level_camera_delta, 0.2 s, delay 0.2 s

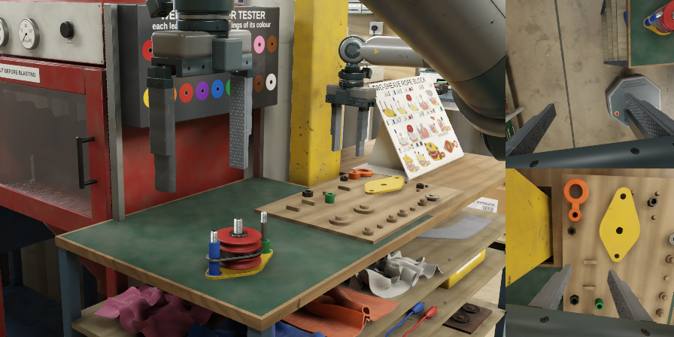R 256 354 1605, 0 100 0, 70 0 -71, 67. L -56 191 739, 0 100 0, 58 0 81, 128. Base. Camera 474, 0 25 97, 100 -2 0

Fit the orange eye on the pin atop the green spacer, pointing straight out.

R558517613501490499504 L500500500 B500500500
